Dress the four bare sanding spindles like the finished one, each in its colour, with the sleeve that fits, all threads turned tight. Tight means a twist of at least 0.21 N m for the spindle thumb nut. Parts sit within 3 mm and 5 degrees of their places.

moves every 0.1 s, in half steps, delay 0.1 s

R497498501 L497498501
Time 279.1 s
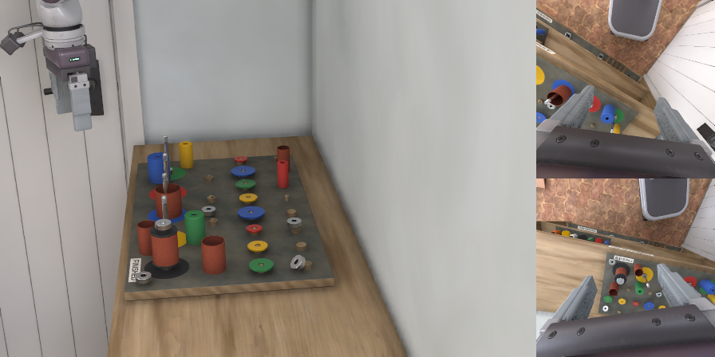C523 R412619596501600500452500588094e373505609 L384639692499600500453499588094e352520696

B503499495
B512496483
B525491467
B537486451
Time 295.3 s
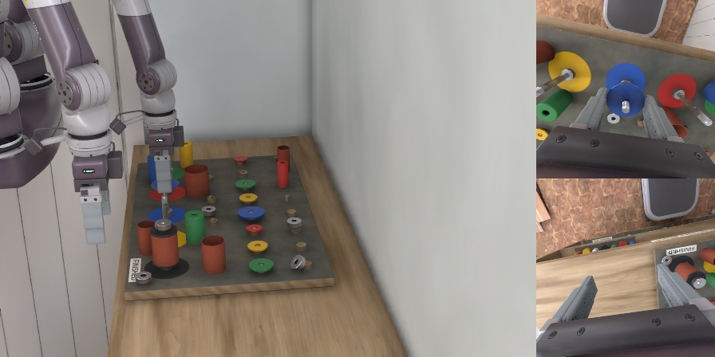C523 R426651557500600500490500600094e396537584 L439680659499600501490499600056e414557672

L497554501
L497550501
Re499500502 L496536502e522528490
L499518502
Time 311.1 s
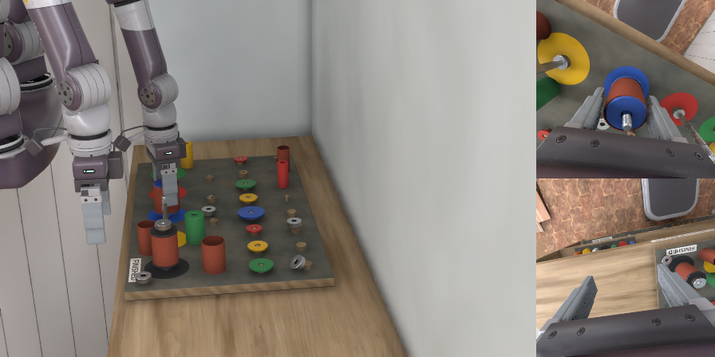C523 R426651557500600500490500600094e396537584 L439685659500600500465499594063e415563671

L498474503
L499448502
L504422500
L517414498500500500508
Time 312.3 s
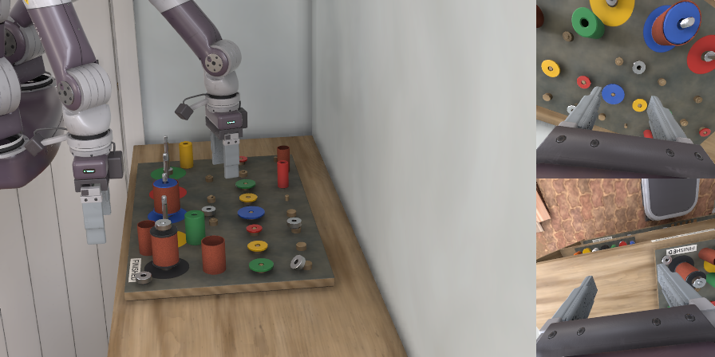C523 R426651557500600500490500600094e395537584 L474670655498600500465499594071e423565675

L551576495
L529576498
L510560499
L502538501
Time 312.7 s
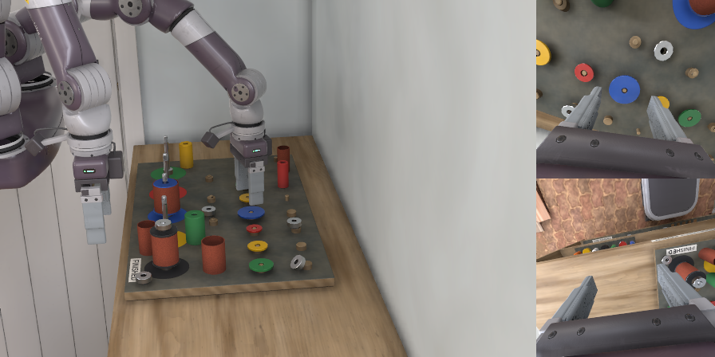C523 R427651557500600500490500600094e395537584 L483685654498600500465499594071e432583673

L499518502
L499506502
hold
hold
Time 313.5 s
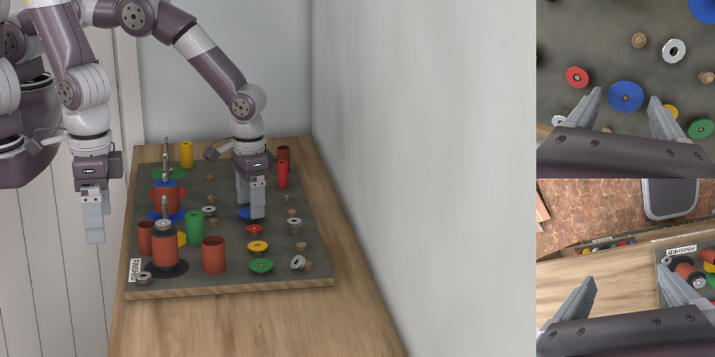C523 R426651557500600500490500600094e395537584 L483691654499600500465499594071e434589673

L497510501
L497504501
L499500502
L499500502500500500479
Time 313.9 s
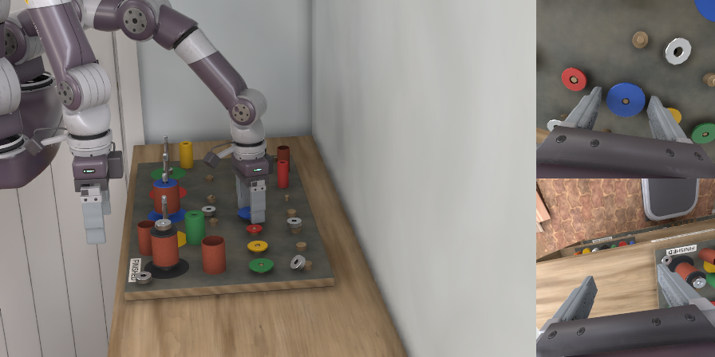C523 R426651557500600500490500600094e395537584 L483694653499600500465500594071e434591673

hold
hold
hold
L496494502
L496474502
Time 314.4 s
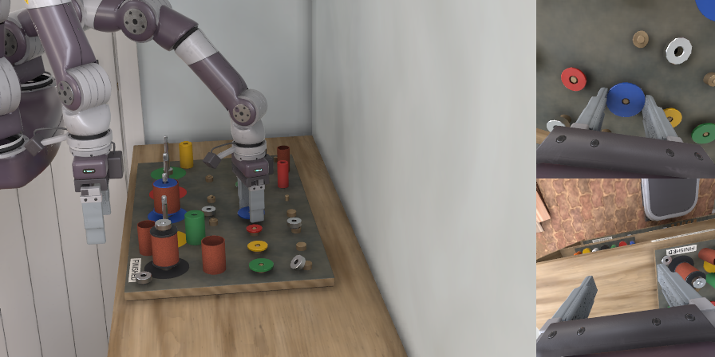C523 R426651557500600500490500600094e395537584 L484694653499600500465499594055e434591673

L494448503
L482424503
L466412506
L445416507
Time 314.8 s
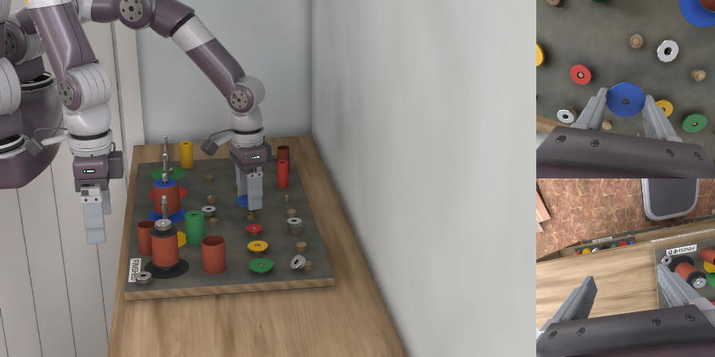C523 R427651557500600500490500600094e395537584 L482685654500600500465500594055e432583673

L423434509
L405456512
L398476512
L395488513
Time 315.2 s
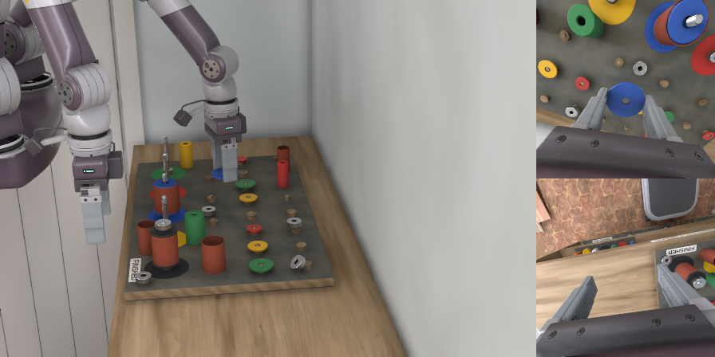C523 R426651557500600500490500600094e395537584 L471672655500600500465500594055e422564675

L395496513
L405498512
L420500511
L439500509
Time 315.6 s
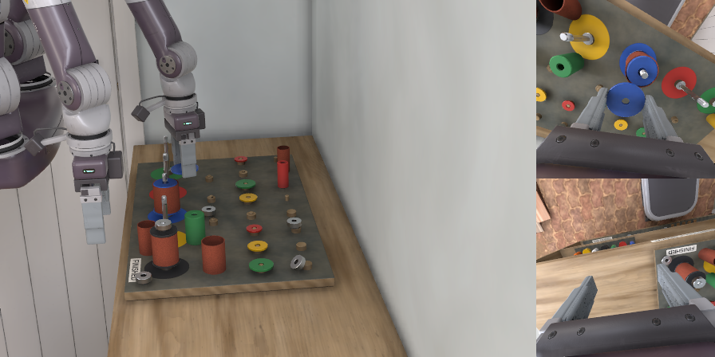C523 R426651557500600500490500600094e396537584 L448669658500600500465500594055e412555676

L458500508
L479498504
hold
hold
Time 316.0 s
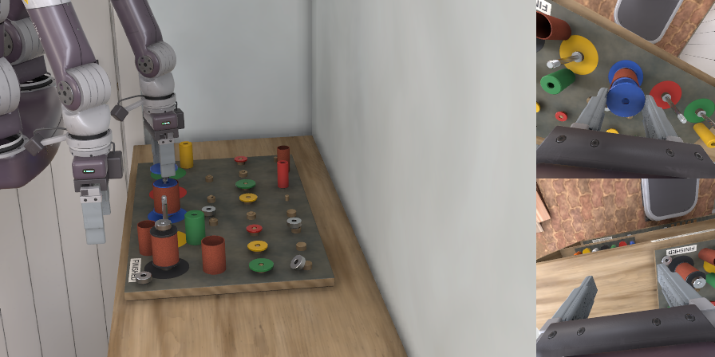C523 R426651557500600500490500600094e396537584 L439669659500600500465500594055e408552676

L498500503
hold
L499504502
L499510502
L499512502
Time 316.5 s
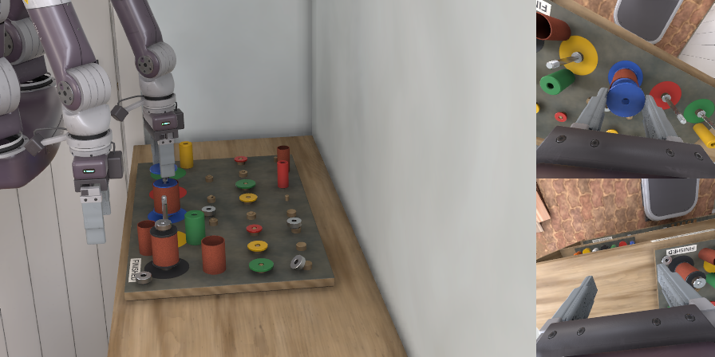C523 R426651557500600500490500600094e396537584 L439670659499600500465499594055e408552676

L499510502
L499510502
L497512501
L497516501
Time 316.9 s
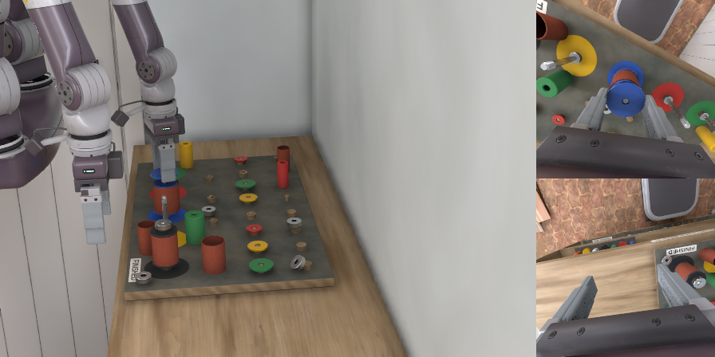C523 R426651557500600500490500600094e396537584 L439673659499600500465499594055e409554675

L498520503
L498516503
L497510501
hold
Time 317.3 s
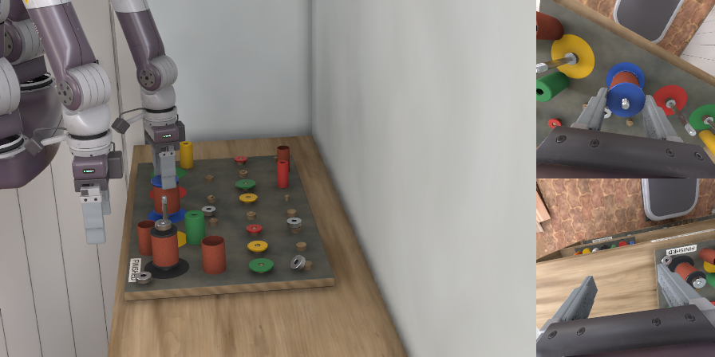C523 R426651557500600500490500600094e396537584 L439676659499600500465499594055e411557674

hold
hold
L499498502500500500500
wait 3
R505498526500518500500 L497498501500500500511
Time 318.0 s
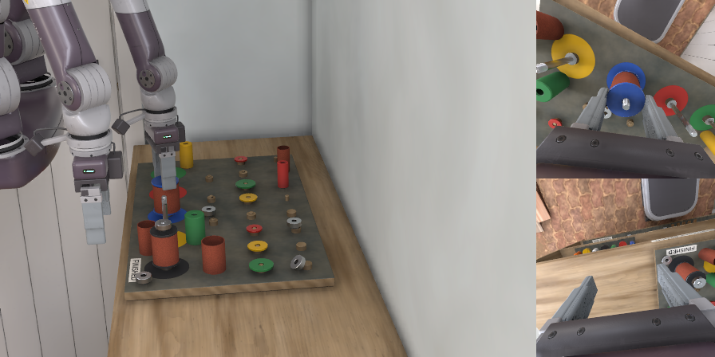C523 R426651557500600500490500600094e396537584 L439677659499600500465500594055e411557674

R515498550500538500460 L498496503
R522498573500558500460 L495478509500502500500
R528500588500570500467 L492458518500504500500
R527514592500576500500 L481446544500506500500
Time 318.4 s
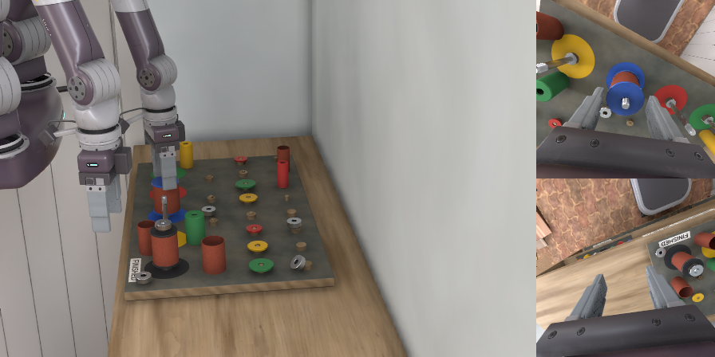C523 R430651566500600500514500599054e397537588 L439675659499600500466499594066e410556675

R522532585500576500500 L470450571500508500500
R518556568501576498500 L463462587500510500500
R514576552501576498500 L461474595502510501500
R508588535501576498500 L460484597502510501500
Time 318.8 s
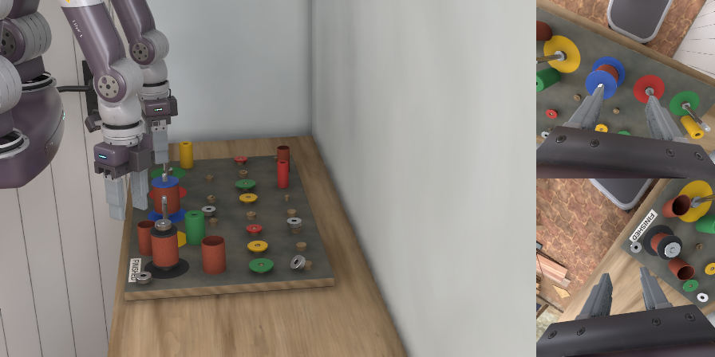C523 R435658582500600499564501577044e404539594 L434665672500600500471500596066e403546684

R503594523501576498500 L459490599502510501500
R501588514501570498500 L457496598502510501500
R499580509501564498500 L455496601503510499500
R500558504499548497500 L457498602503510499500
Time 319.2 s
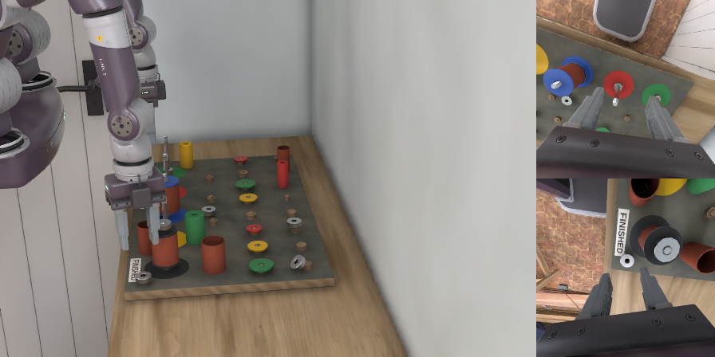C523 R437677588499600500594501534044e419552593 L426663691500600499478501597066e397542696

R496536502499530497500 L458498600503508502500
R496518502499514497500 L456498599503508502500
L456500599502510501500
R500498500500500500500 L460500592503510499500
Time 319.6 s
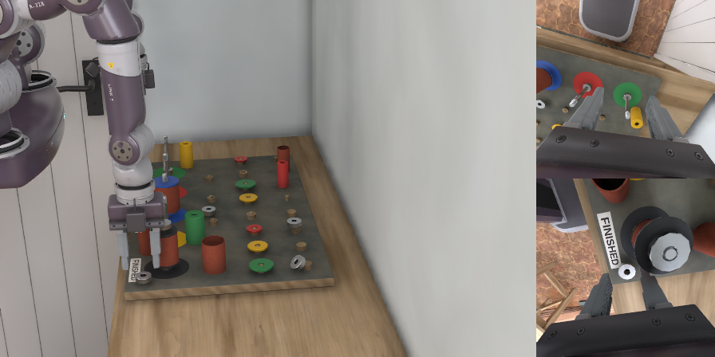C523 R437686588500600500599500510044e425560591 L418662712500600499484501599066e392540707

R498498499 L465500579504508500500
L476498558
L482500538503504502500
L491500520
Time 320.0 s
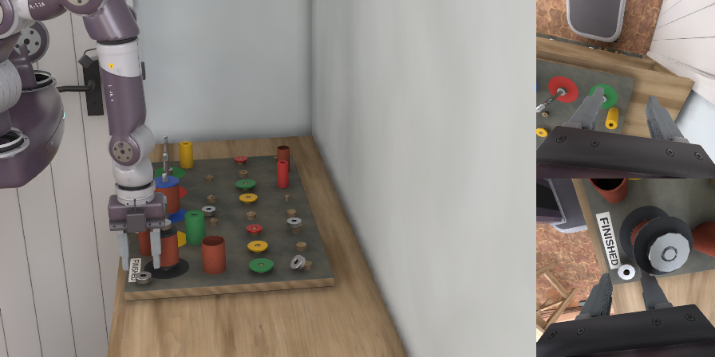C523 R437686588500600500599500510044e425560591 L412662728500600499489501599066e389540715

hold
hold
hold
L498498499500500500500
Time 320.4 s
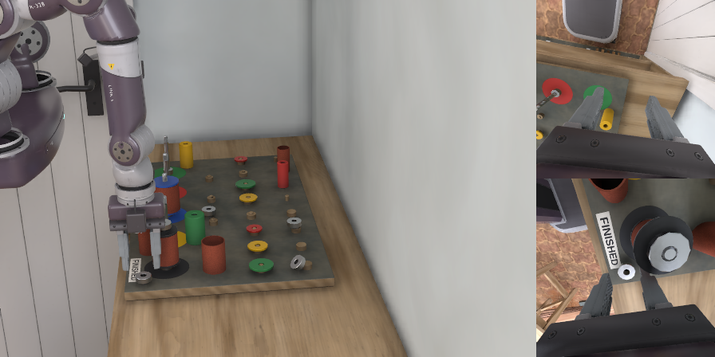C523 R437686588500600500599500510044e425560591 L411662730500600500491500600066e389540716

R497498501
hold
R497498501
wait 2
R500516500e500518500 Le502500501
R502532501500502500500e504534500 Le503500502
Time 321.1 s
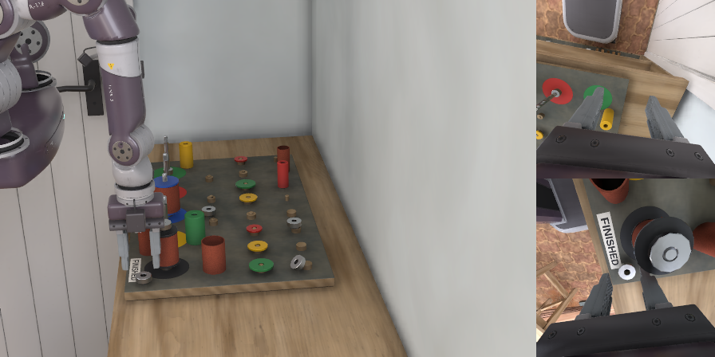C523 R436686588500600500599500510044e425560591 L411662730500600500491500600066e389540716

R502534501e507534500 Le503500502
R500524500e504524500 Le503498502
R498516499
R498506499499500497479
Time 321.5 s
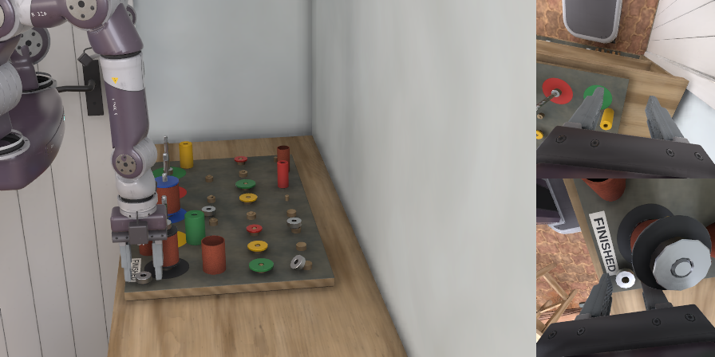C523 R437692588500600500600500509044e426566591 L411662730500600500491500600066e389540716

hold
hold
hold
R497494501
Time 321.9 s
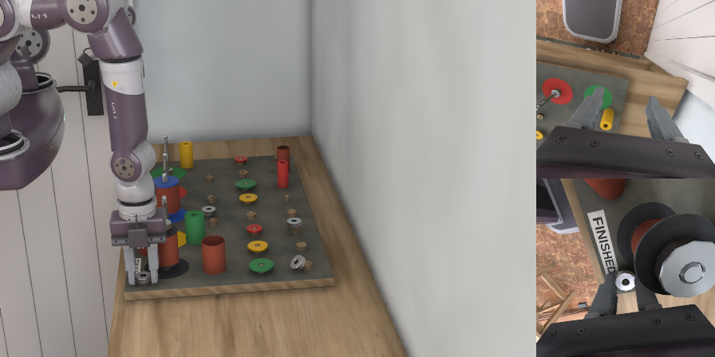C523 R437693588501600500600499509029e426567591 L411662730500600500491500600066e389540717

R497470501
R498440499
R500412500
R499396502499494502500
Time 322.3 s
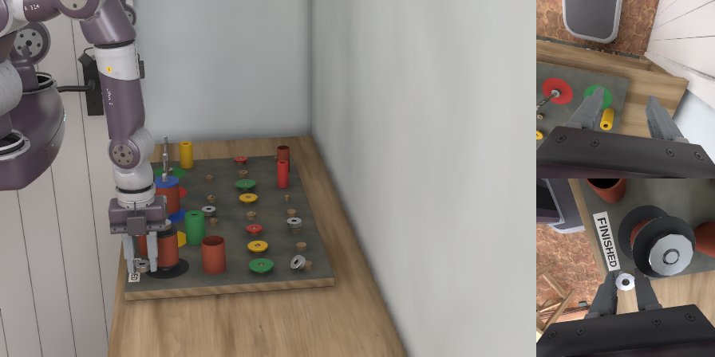C523 R437688588501600500600499509029e423562592 L411662730499600500491500600066e389540717

R498406511501462503500
R499430522501426503500
R501456538502402501500
R501474549500390500500
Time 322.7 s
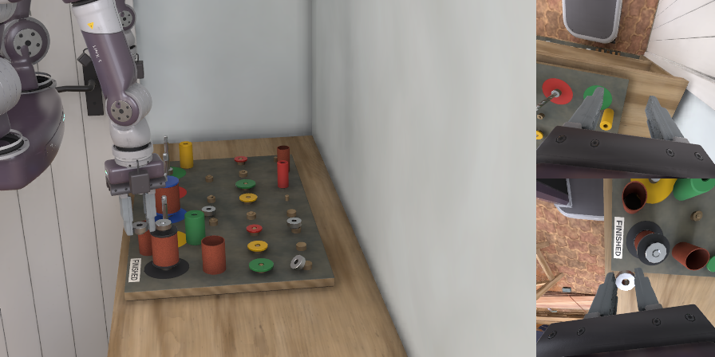C523 R437669591500600500594500535029e411547597 L411662730500600500491500600066e389540717

R502484557500386500500
R501490558502384501500
R500494560502382501500
R501496558502384501500
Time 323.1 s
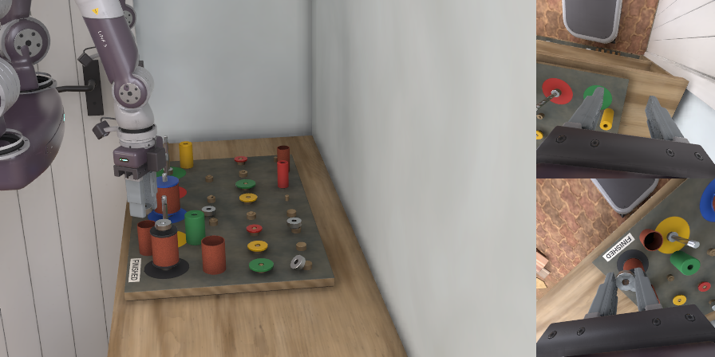C523 R438665603500600499529500596029e408545604 L411662730500600500491500600066e389540717

R501498558502386501500
R502498559502384501500
R502498559502384501500
R502500559502382501500
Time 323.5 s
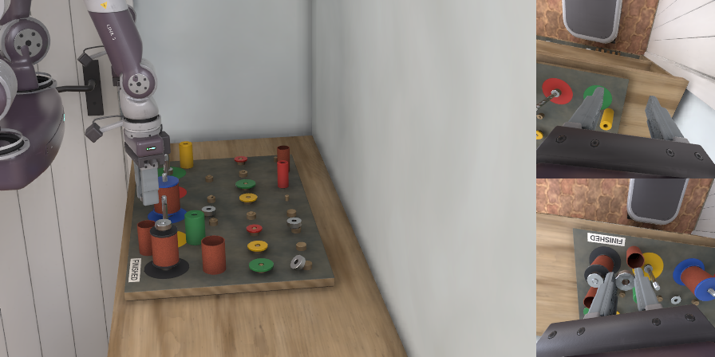C523 R438665615500600499450501586029e408545610 L411662730500600500491500600066e389540717

R502500559502382501500
R500500560502382501500
R501500558503386499500
R502500559503386499500
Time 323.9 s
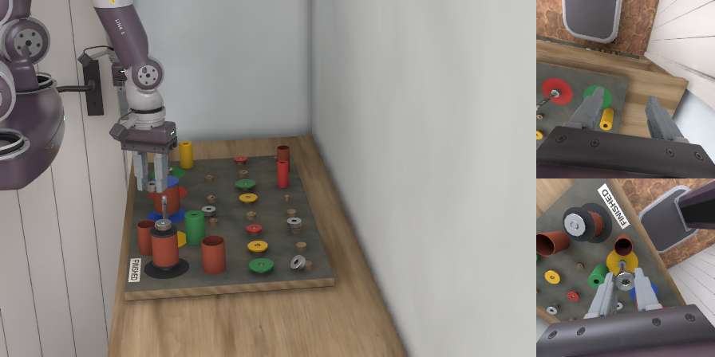C523 R439665628500600499402500520029e409545617 L411662730500600500491500600066e389540717

R502498559502382501500
R502498559502382501500
R501500558502384501500
R502500559503384499500
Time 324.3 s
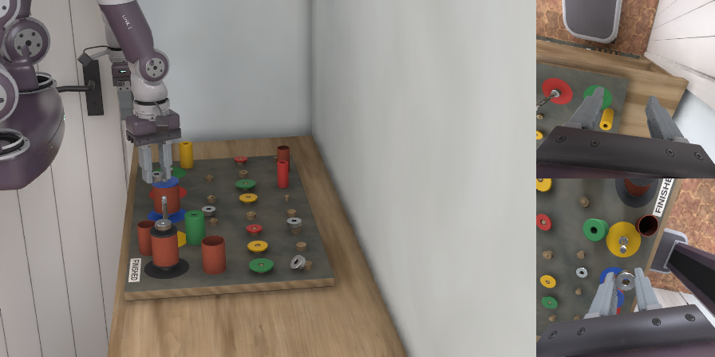C523 R439665640500600499419500441029e409547624 L411662730500600500491500600066e389540717

R501500558502384501500
R502502557502386501500
R501506554502392501500
R501508547503406499500
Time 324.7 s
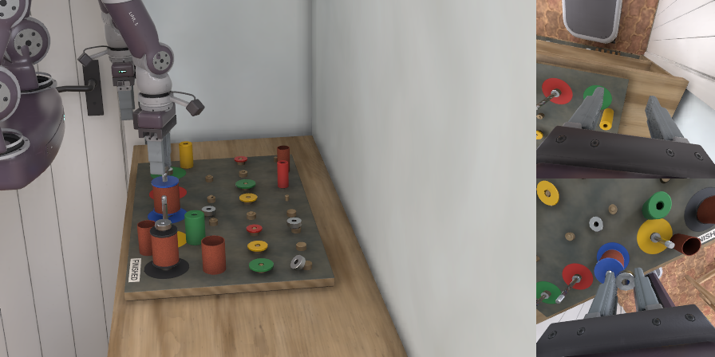C523 R440665652500600499489499401029e409549631 L411662730500600500491500600066e389540717

R501508533503430499500
R499508518502456501500
R499504506500478500500
hold
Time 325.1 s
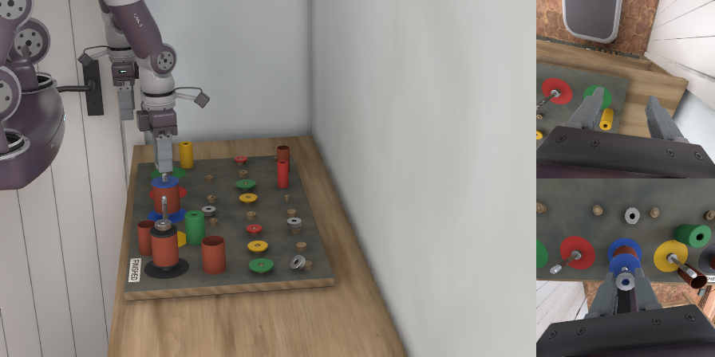C523 R440667659500600500534500406029e410551636 L411662730500600500491500600066e389540717

hold
hold
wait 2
R499498495
hold
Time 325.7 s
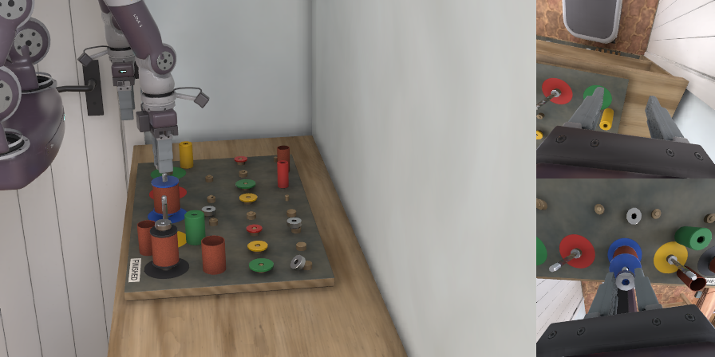C523 R440667659500600499535499406029e410552636 L411662730500600500491500600066e389540717

hold
R498500499
hold
R499500502
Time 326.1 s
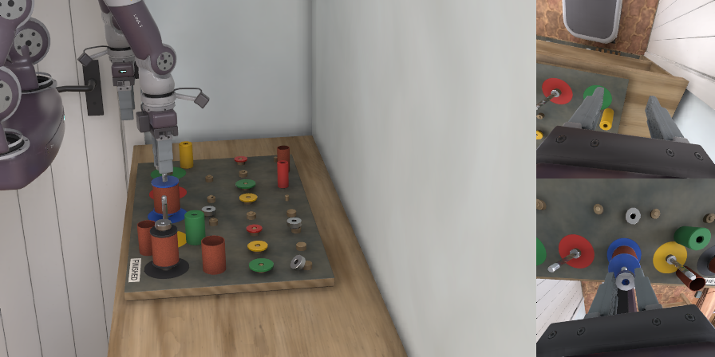C523 R440668658500600499535499406029e410552636 L411662730500600500491500600066e389540717

R499504502
R499508502503500499500
R499510502
R498510499
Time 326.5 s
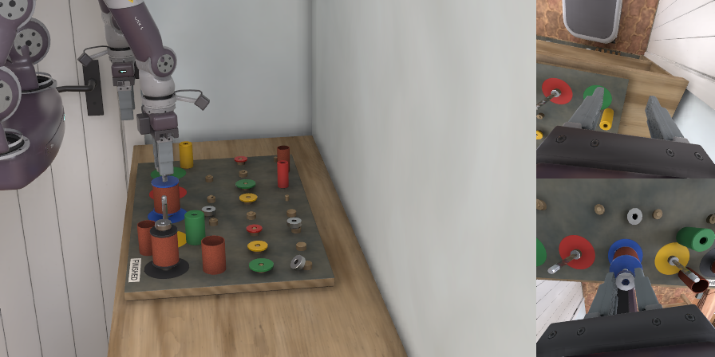C523 R440669659500600500535500406029e411552636 L411662730500600500491500600066e389540717

R498512499
R498512499
R498510499
R498504499
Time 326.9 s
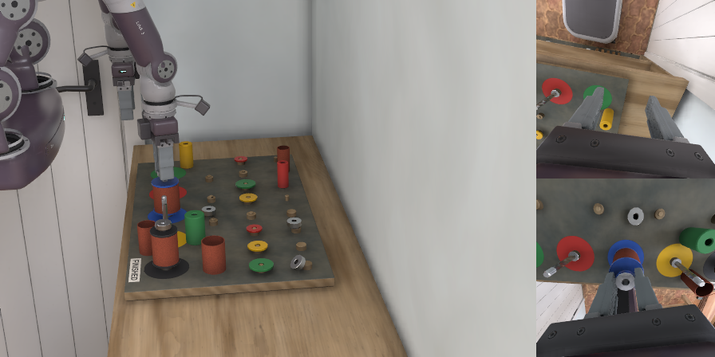C523 R440672659500600500535500406029e412554637 L411662730500600500491500600066e389540717

R498502499
hold
hold
R498502499500548500500
R498500499500596500500
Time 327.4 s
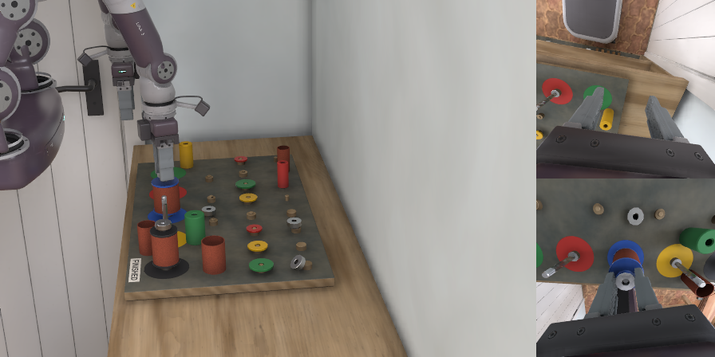C523 R440672659500600500535500406029e412555637 L411662730500600500491500600066e389540717

R498500499500620500500
R498500499500622500500
R498500499500624500500
R498500499500622500500
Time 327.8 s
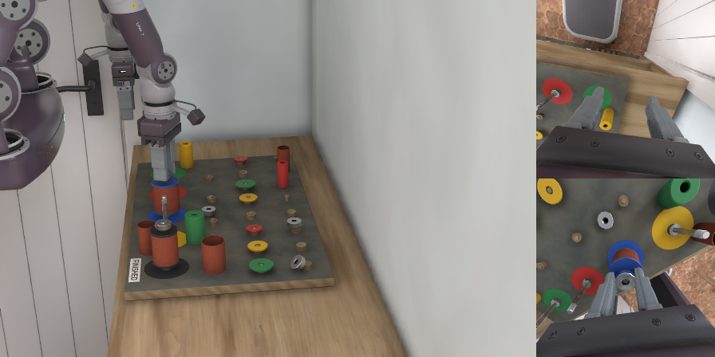C523 R440672659500600500461501408029e412555637 L411662730500600500491500600066e389540717

R498500499500622500500
R500500500500624500500
R499500502500622500500
R499500502500618500500
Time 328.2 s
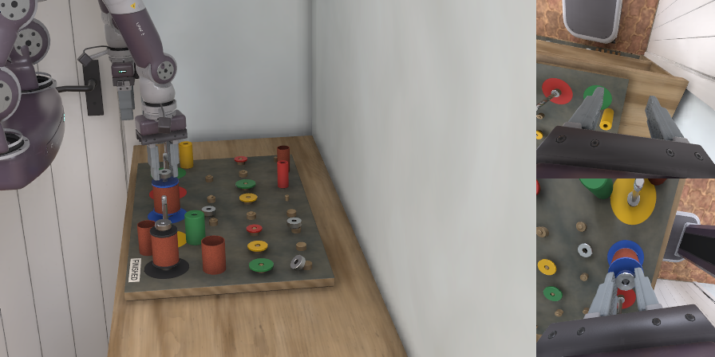C523 R440672659500600500404500471029e412555637 L411662730500600500491500600066e389540717

R500500500500590500500
R500500500500560500500
R500500500501546498500
R500500500501542498500
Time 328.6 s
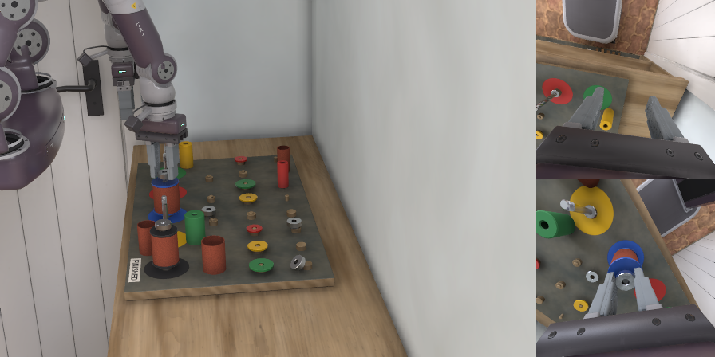C523 R440672659500600500406500535029e412555637 L411662730500600500491500600066e389540717

R500500500500540500500
R500500500500546500500
R500500500501574498500
R500500500501602498500
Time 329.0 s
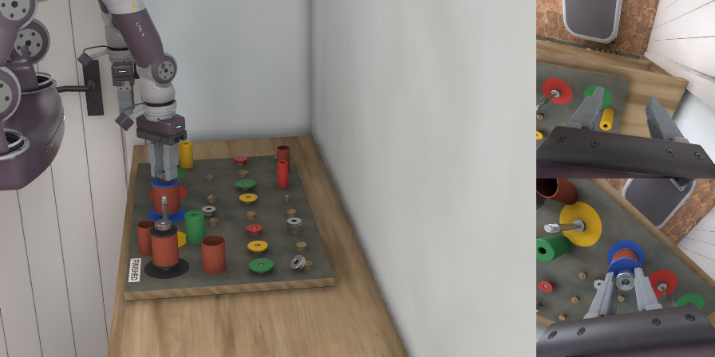C523 R440672659500600500422500562029e412555638 L411662730500600500491500600066e389540717

R500500500500618500500
R500500500500622500500
R500500500501624498500
R500500500501620498500
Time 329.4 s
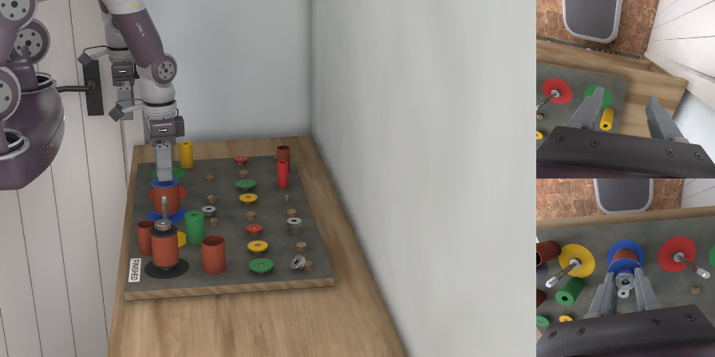C523 R440672659500600500489500599029e412555638 L411662730500600500491500600066e389540717

R500500500501620498500
R500500500501622498500
R500500500501622498500
R500500500501620498500
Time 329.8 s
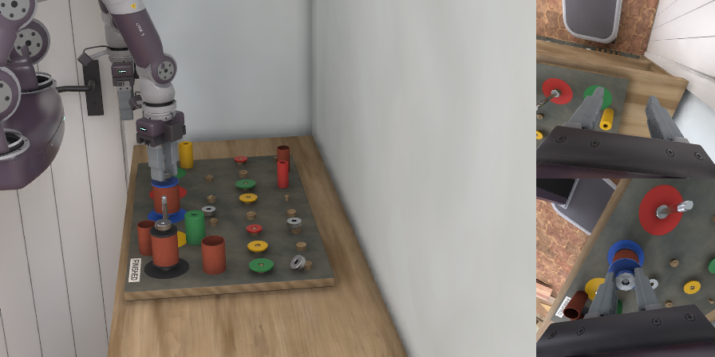C523 R440672659500600500570500572029e412555638 L411662730500600500491500600066e389540717

R500500500501622498500
R498500499501622498500
R498500499501622498500
R498500499501612498500
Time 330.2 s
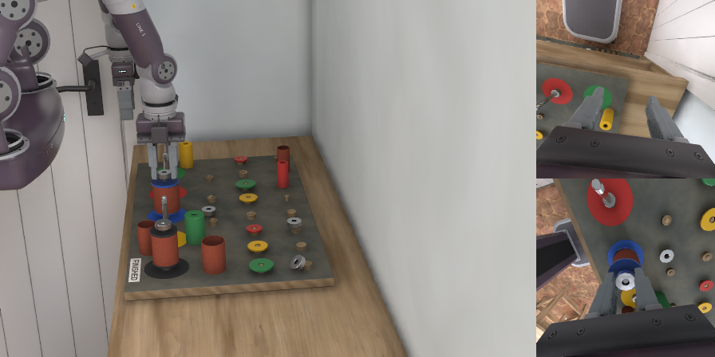C523 R440672659500600500600500492029e412555638 L411662730500600500491500600066e389540717

R498500499500572500500
R498500499500530500500
hold
hold
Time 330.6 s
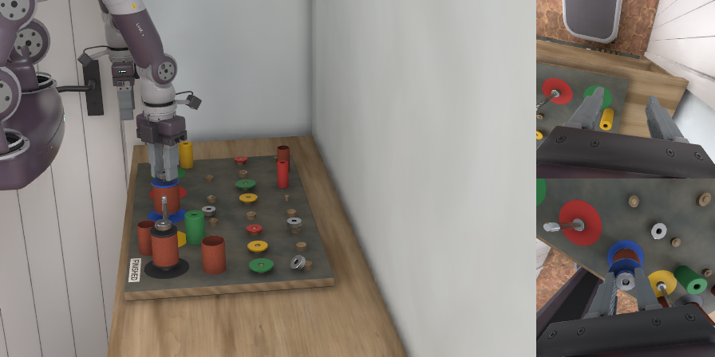C523 R440672659500600500582500442029e412555637 L411662730500600500491500600066e389540717

R498500499500454500510
R498500499500408500500
R498500499500386500500
R498498499500386500500
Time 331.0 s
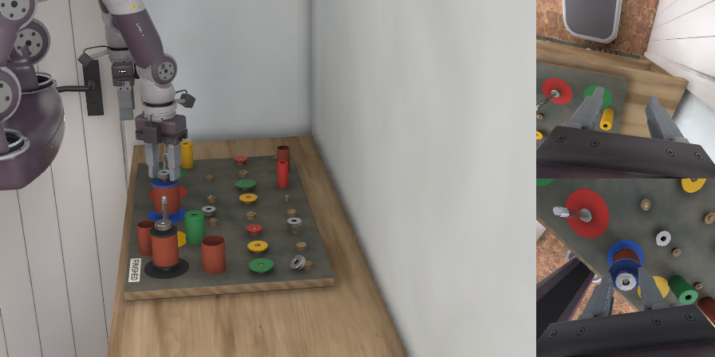C523 R440672659500600500595500470039e412555638 L411662730500600500491500600066e389540717

R499498497500386500500
R499498497500388500500
R499498497500388500500
R498498499500386500500
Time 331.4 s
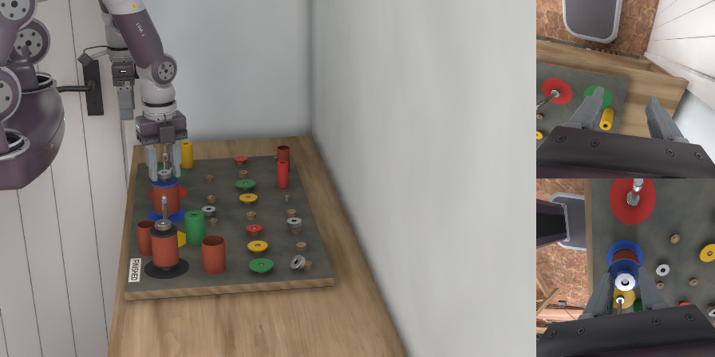C523 R440672659501600500588499548039e412555638 L411662730500600500491500600066e389540717

R498500499500386500500
R497500498499386502500
R497498498499388502500
R498498499500388500500
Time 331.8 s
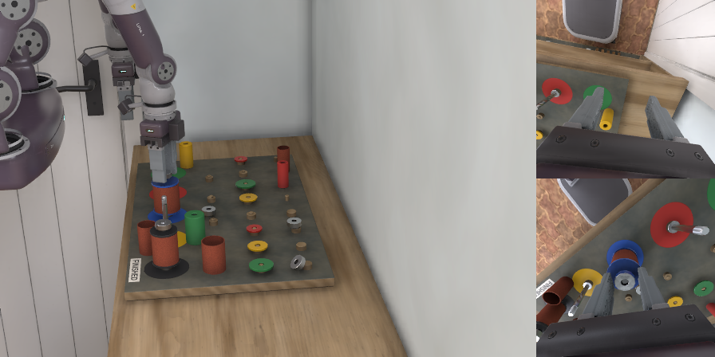C523 R440673659501600500523500597039e412555638 L411662730500600500491500600066e389540717

R499498497500388500500
R499498497500388500500
R499498497500386500500
R498500499500388500500
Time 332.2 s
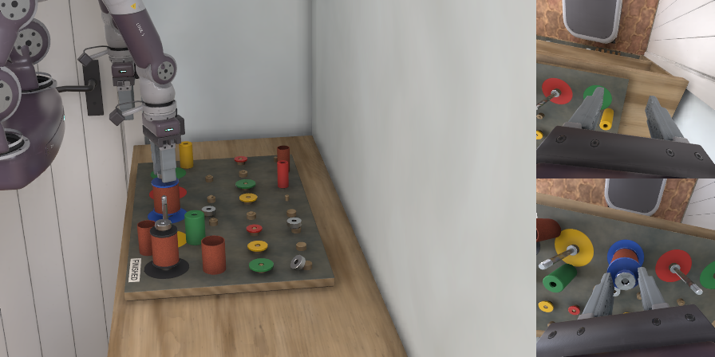C523 R440672659501600500445500584039e412555638 L411662730500600500491500600066e389540717

R498500499499388502500
R498498499499386502500
R498498499500386500500
R498498499501388498500
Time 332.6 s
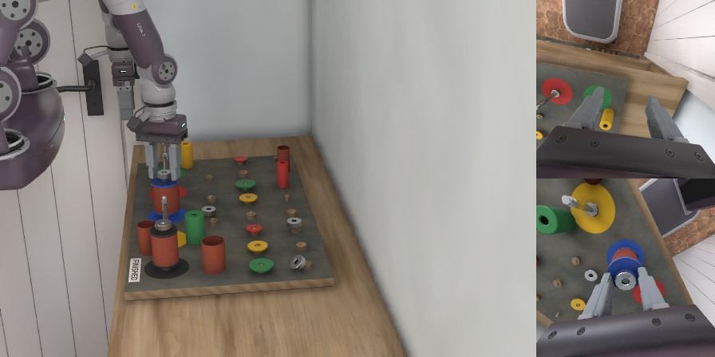C523 R440673659500600500402500518039e412555638 L411662730500600500491500600066e389540717

R498498496500386500500
R498498496500386500500
R499498497500388500500
R498498499500386500500
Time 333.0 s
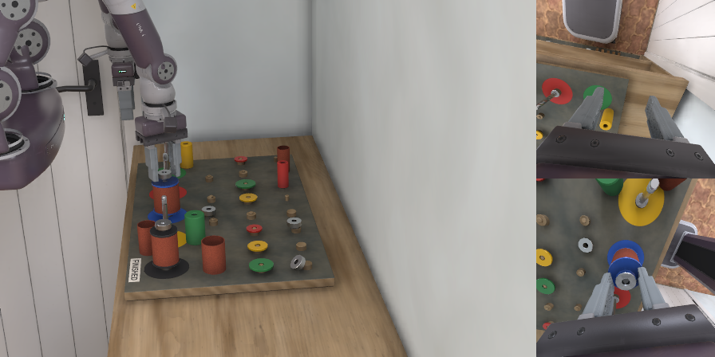C523 R440672659500600500420500441039e412555638 L411662730500600500491500600066e389540717

R498498499500388500500
R498500499500388500500
R498500499500388500500
R498498499500402500481
